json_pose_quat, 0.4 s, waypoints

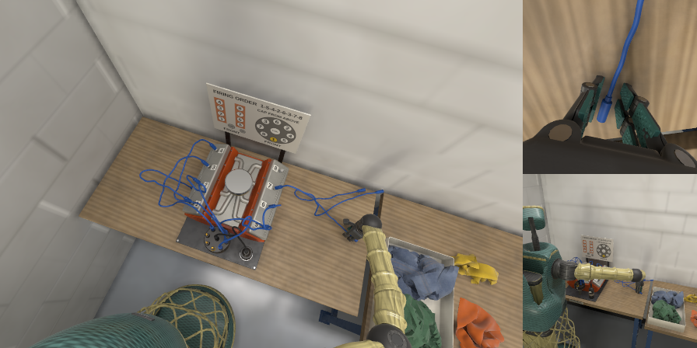R 734 -685 19, 1 0 -100, 88 -47 1, 30. Base. Camera 350 -243 1303, 40 6 -91, 28 -96 6
{"arm": {"position": [0.734, -0.685, 0.019], "rotation": [0.004, 0.858, 0.514, 0.003], "gripper": 0.030}, "base": [0.000, 0.000, 0.000]}

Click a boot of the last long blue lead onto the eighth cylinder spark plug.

{"arm": {"position": [0.733, -0.685, 0.015], "rotation": [0.003, 0.858, 0.514, 0.003], "gripper": 0.000}}
